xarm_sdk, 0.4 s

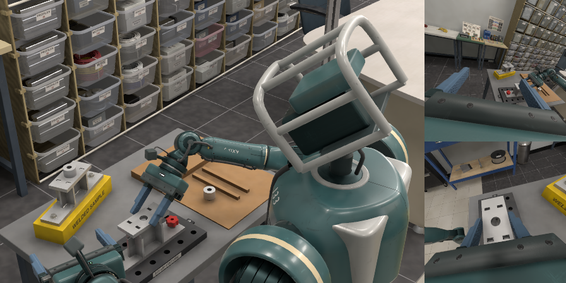R 525 -60 121, 13 77 -63, 99 -17 0, 56. L 395 317 363, 87 -46 -18, -46 -89 3, 110. Base. Camera -261 916 1124, 44 -72 -54, -86 -52 0
right.set_servo_cartesian([525.0, -60.5, 121.3, -179.7, -51.0, 80.3])
right.set_gripper_position(429)
left.set_servo_cartesian([395.2, 317.5, 362.7, 170.7, -79.3, -18.5])
left.set_gripper_position(850)
base.move(0.0, 0.0, 0.0)

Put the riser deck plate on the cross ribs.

right.set_servo_cartesian([525.5, -61.6, 114.3, -180.3, -51.4, 80.6])
right.set_gripper_position(354)
left.set_servo_cartesian([395.1, 317.5, 362.6, 170.6, -79.3, -18.4])
base.move(0.1, -0.3, 0.0)
